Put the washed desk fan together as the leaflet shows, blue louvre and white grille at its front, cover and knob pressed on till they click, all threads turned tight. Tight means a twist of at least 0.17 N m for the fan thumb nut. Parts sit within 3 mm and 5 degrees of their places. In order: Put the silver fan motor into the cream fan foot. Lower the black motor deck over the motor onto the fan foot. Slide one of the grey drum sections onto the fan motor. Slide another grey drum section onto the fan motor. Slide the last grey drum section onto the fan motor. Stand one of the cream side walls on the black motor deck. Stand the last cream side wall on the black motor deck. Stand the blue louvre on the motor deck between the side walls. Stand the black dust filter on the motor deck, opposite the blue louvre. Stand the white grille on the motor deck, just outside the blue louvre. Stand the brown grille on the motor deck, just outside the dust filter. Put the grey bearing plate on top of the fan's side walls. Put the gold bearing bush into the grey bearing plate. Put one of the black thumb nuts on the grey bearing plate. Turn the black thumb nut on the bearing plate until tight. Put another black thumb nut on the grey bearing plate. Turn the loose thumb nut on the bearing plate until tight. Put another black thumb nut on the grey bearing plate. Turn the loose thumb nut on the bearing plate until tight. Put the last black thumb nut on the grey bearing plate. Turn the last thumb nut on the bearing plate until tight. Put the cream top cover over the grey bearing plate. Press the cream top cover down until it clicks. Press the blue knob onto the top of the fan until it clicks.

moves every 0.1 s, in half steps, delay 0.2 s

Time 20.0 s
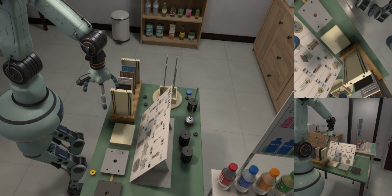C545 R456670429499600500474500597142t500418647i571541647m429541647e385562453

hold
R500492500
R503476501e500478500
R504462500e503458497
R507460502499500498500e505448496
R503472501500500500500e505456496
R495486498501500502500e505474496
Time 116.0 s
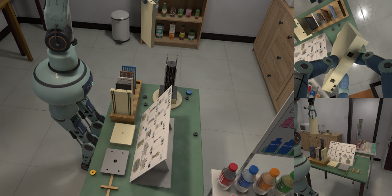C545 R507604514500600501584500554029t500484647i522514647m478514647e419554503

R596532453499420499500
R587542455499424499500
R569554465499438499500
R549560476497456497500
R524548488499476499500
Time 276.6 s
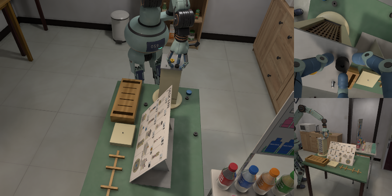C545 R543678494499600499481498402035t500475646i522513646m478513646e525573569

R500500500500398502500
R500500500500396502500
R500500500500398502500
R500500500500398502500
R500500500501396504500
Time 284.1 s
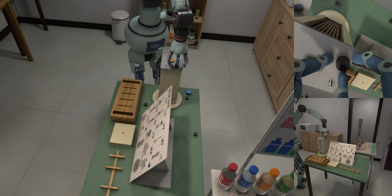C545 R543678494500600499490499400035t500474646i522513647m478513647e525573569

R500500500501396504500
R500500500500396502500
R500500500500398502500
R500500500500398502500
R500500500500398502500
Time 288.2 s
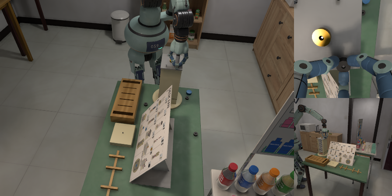C545 R543678494500600498562499421017t500485645i515507645m486510646e525573569

R498498500500600498500
R498498498500582498500
R498496500500564498500i479494489m517486489
R498498500500554498500
R498498500500552498500
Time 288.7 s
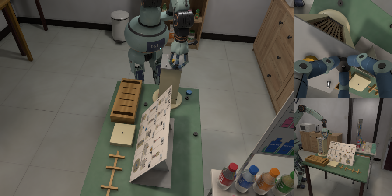C545 R543678494500600499478499402017t500485645i515507645m486510646e525573569

R498496500500552500500
R498498500500554500500i478495488m516485488
R498498500500554498500
R498496500500552498500
R498498500500552500500
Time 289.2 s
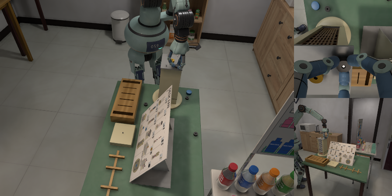C545 R544678494500600499438499422017t500485645i515507645m486510646e525573569

R498498500500554500500i477497488
R498496500500554500500
R498498500500550498500
R498498502500538498500i476498488m515483489
R498496502500526500500
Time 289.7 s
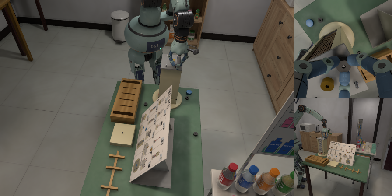C545 R544678494500600499406500466017t500485645i516507645m487511645e525573569

R498498502500520500500i476500488m513482489
R500500500500494500500
Rt501514492i475499487
hold
hold
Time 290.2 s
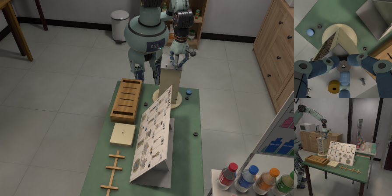C545 R544678494501600499403500477017t500485645i515508646m487511645e525573569

hold
Rt501508496i487496494m510491494
Rt500501499i497500499m502498499
Rt500498500i501501500m498501500
Rt500496500i502503500m496501500
Rt500492500i506506500m492503500
Rt500490501i507507501m491502501
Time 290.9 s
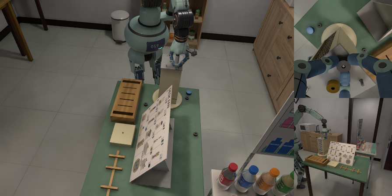C545 R544678494501600499403500477022t500482645i518508646m485513646e525573569

Ri506505501m493501501
Rt500496501i503502501
hold
hold
R502476502500498500500t500499500
R511454504500492500500
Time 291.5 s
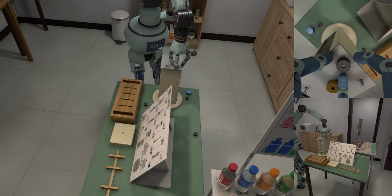C545 R543678494501600499403500477039t500473646i524514647m477514646e525573569

R543456513500466500500
R579472521500438500500
R595506524500426502500
R594542526500426502500
R577574523500426500500
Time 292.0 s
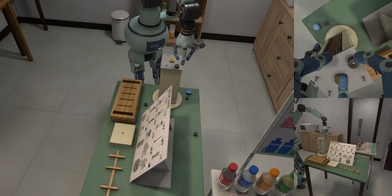C545 R553670496501600499411500453039t500472646i524514647m476514646e528571573

R559592522500424500500
R536606518500424500500
R519610515500424498500
R506614513500426500500
R498614513500428500500
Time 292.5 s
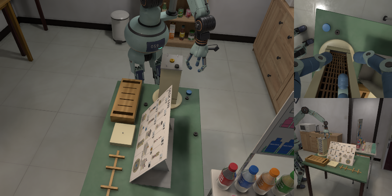C545 R571691503500600499465499406039t500472646i524514647m476514646e539579568

R492614512500430500500
R488616510500432500500
R489614506498444500500
R491610506498458500500
R494590503500476500500
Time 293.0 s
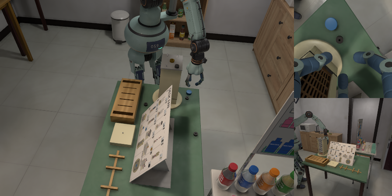C545 R570725507500600501536501407039t500472646i524514647m476514646e546598555

R498564500
R498534500
R500510500498500498500
hold
hold
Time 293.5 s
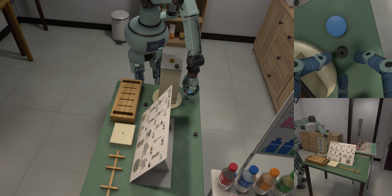C545 R569743507500600501550501413039t500472646i524514647m476514646e548608550

R501520506
R502540512
R501542508
R502532502
R500518502
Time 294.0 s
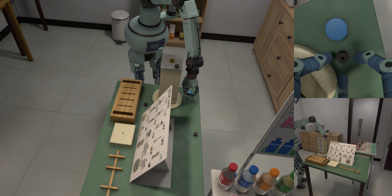C545 R569748508500600500550500414039t500472646i524514647m476514646e549611549

R500506500
hold
hold
Rt500505500i494497500m505497500
Rt500511500i490494500m510494500
Rt500511500i493496500
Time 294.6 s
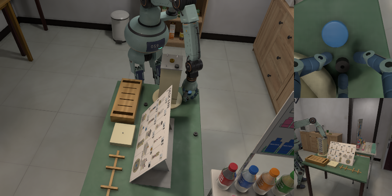C545 R570752509500600500550500414039t500472646i524514647m476514646e549614548

Rt500503499i494497498m505497498
Rt500503500i497498499m503498500
Rt500503499i495497498m504498498
Rt500507498i492495497m508496497
Ri490495495m509495495
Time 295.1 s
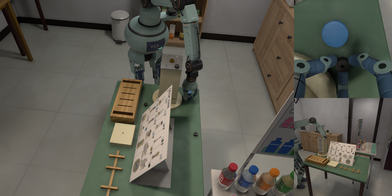C545 R570752509500600500550500414021t500481646i516509646m484509646e549614548

Rt500506497i491495496
hold
hold
R500490500
R500476500500500502500
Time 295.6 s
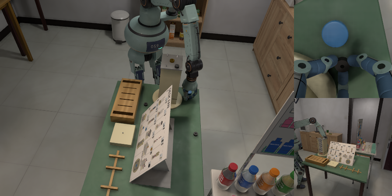C545 R570752509500600500550500414018t500482646i515508646m486508646e549614548

R500454502500496502500
R500436502500488500500
R502424502500462500500
R505418503502436500500
R505416503502422502500
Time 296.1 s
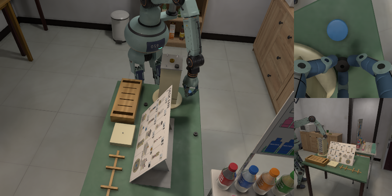C545 R570741509500600500557500418018t500482646i515508646m486508646e548603552

R505420503500418502500t500508497i490495495m509494496
R505418503500418500500t500509496i488494494m510493495
R503412506502420500500m511493494
R501402506502420502500
R499394506500418502500
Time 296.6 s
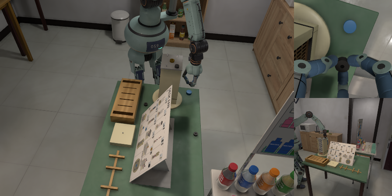C545 R571718510500600500597500477018t500482646i514508646m485508646e544588561

R489390508500418502500
R477388510500420502500
R464390512502418500500
R454398514502420500500
R446406515500420502500
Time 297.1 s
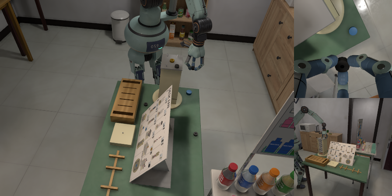C545 R569691511500600500589501545018t500482646i514508646m486508646e537574572

R442412516500418502500
R442430516502418502500
R444454516502420502500
R453490512500430502500
R463522510500446502500
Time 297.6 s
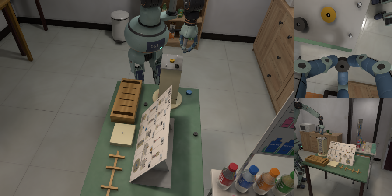C545 R553665516500600500526500597018t500482646i514508646m486508646e524561589

R479532506500470502500
R494528501
R500516500500498500500t500508497i491494495m509494495
Rt500506497i493495496m508496496
hold
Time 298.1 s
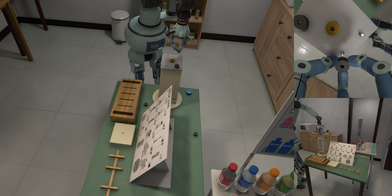C545 R546670518499600500492500600018t500482646i514508646m486508646e523561588

hold
R500502500
R500508500
R500512500
R500512500
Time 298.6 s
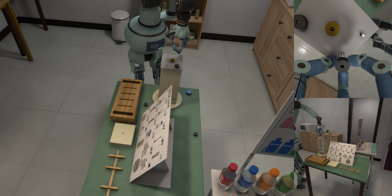C545 R546670518499600500492500600018t500482646i515508646m486509646e523561588

R500510502
R498510502498500500500i492496496m507495496
R498512500
R500512500
R502512500
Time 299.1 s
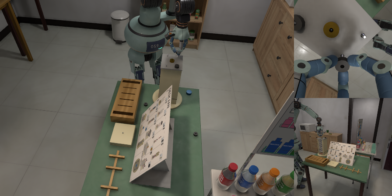C545 R546674518499600500492500600018t500482646i515508646m486508646e524561587

R500512500
R500510500
R500508500
R500508500
R500508500
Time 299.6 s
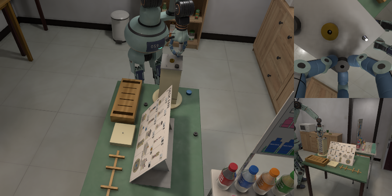C545 R546677518499600500492500600018t500482646i515508646m486508646e524562585

hold
R500500500i491495496m508494496
Rt500508497i490494495m509494495
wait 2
Rm509494496
hold
R500500500500502500500t500506497i492495496m507495496
R500500500500532500500t500506498
R500502500500574500500i492496496m507495496
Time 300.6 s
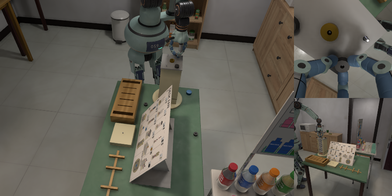C545 R546678518499600499492501600018t500482646i514508646m486508646e524562585

R500502498500598500500
R500500498500604498500t500507497i491495496m508494496
R502500498500604498500t500508496i489494495m510492495
R500500498500604500500t500509496i488493494m511492494
R500500498500604500500
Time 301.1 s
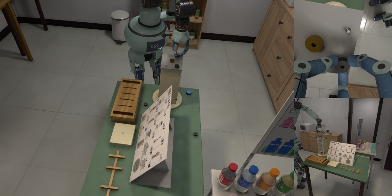C545 R546678518499600500564501577018t500483646i514508646m485509646e524563585

R500502498498604498500
R500502498498604498500
R500500498500604500500
R500500498500604500500
R498500498500604498500
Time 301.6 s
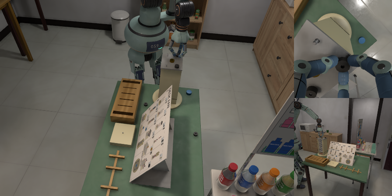C545 R546678518499600499599501489018t500483646i515508646m486509646e525563585

R498500498500606498500
R498502500500604498500
R498502500498604500500m509491494
R498500500498606500500
R498500500500604498500
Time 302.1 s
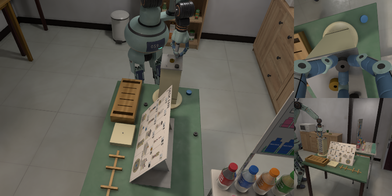C545 R546678518499600500554500416018t500483646i515508646m486509646e524563584

R496500501500604498500
R498502500500606500500
R498502502500604500500i487495494m509491495
R498500502498604498500
R498502502498604498500
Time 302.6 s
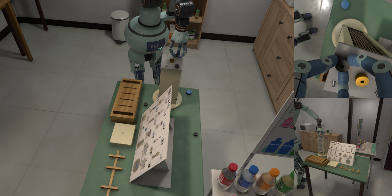C545 R546678518499600500450499413017t500483646i515508646m486509645e524563584

R498502502500604500500
R500502502500604500500
R500502502500604498500
R501500504500606498500
R501500504500604500500
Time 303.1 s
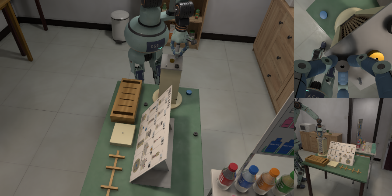C545 R546678518499600500400499494017t500483646i514509646m486508646e524563585

R502500502500604500500
R502500502500604500500
R502500502500588500500
R502500502500546500500
R502500500500512500500
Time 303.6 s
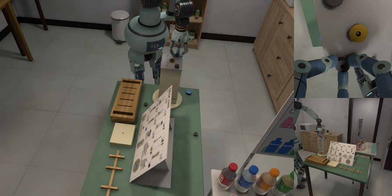C545 R546678518499600500440500580018t500482646i514508646m486508646e524563585

hold
hold
R502500502500496500500t500505498i493496497m506495497
R502500502500486500500t500501500i499499500m501499500
R502500500500450500500t500498500i501501500m498501500
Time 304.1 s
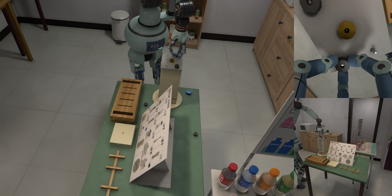C545 R546678518499600500450500587018t500482646i514509646m486508646e524563585

R502500500500416500500t500496500i503502500m497502500
R500502500500400502500t500493500i506503500m494504500
R500502498500396502500t500493500i507502499m494504500
R500500498500396500500t500497500
R500500498502398500500i502501500
